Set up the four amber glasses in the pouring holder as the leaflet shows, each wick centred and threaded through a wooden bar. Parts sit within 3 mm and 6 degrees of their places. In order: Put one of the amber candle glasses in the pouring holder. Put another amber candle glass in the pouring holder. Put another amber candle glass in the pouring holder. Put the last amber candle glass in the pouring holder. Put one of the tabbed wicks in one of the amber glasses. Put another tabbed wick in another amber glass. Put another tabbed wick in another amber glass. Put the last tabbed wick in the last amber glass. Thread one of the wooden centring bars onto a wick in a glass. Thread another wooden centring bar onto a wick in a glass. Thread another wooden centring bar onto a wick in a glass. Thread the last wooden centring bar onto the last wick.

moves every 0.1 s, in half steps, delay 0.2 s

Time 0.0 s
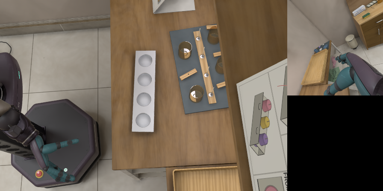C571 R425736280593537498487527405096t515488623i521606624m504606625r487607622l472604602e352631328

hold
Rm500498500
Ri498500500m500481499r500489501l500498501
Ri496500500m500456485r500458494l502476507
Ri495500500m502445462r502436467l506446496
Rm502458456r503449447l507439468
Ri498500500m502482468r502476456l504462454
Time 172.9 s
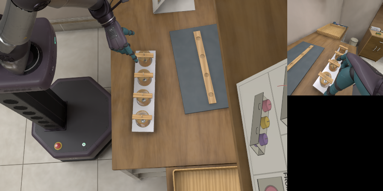C571 R469761391546589507514500401073t514486622i515606624m506544574r490541564l478540558e420646370

R454444490498480501500r500499501l501500501
R472466494
Rl500499501
R495494498
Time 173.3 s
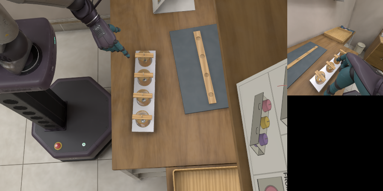C571 R459749389543589514532500405072t515487623i515604624m506543574r490540566l479540559e392633369

hold
hold
hold
hold
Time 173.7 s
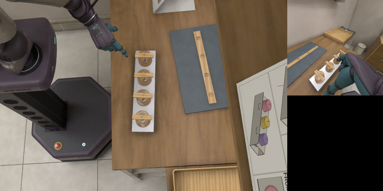C571 R459748389543589515533500406072t515487623i515604624m506543574r490540566l478539560e390633369

hold
hold
hold
hold
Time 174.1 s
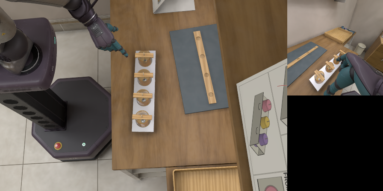C571 R459748389543589515533500406072t515487623i515604624m506543574r490540566l478539560e390633369

hold
hold
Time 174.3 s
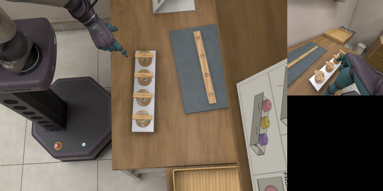C571 R459748389543589515533500406072t515487623i515604624m506543574r490540566l478539560e390633369

hold
hold
hold
R499498498
done
